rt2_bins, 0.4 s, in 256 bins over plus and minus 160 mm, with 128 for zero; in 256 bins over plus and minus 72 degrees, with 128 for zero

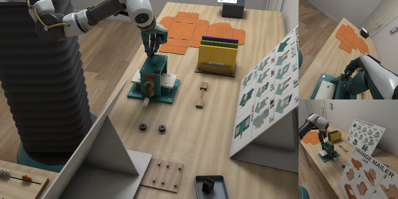R 509 -291 137, 1 -2 -100, 44 90 -1, 21, tips 15 29 124, 24 65 125, 7 64 125, -10 40 66, -21 40 59. Base. Camera 522 -1341 720, -2 79 -61, 100 1 -1

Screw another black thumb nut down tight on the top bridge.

0 128 129 125 128 128 156 247 129 132 127 128 126 127 128 126 127 128 128 127 128 128 128 128 128 128
